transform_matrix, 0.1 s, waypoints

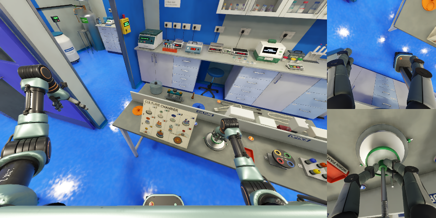R 509 -401 73, 16 -16 -97, 71 70 0, 8, tips 0 -13 145, 12 12 146, -12 13 146. L 563 534 335, 9 3 -100, 0 -100 -3, 126, tips 0 75 145, 12 -74 147, -12 -74 147. Base. Head 0 48. Camera 132 1 808, 67 0 -75, 0 -100 0
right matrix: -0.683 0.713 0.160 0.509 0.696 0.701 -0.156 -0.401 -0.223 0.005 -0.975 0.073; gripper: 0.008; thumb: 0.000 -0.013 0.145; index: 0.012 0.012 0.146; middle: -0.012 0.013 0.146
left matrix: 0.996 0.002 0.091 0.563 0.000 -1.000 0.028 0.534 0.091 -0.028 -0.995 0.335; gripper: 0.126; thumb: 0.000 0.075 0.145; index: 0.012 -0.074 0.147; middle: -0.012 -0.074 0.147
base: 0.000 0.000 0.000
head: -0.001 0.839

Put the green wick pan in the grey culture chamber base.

right matrix: -0.674 0.712 0.194 0.509 0.685 0.702 -0.197 -0.401 -0.276 0.001 -0.961 0.068; gripper: 0.000; thumb: 0.000 -0.006 0.142; index: 0.012 0.007 0.144; middle: -0.012 0.007 0.144
left matrix: 0.995 -0.005 0.097 0.565 -0.008 -0.999 0.031 0.533 0.097 -0.032 -0.995 0.335
head: 0.002 0.839
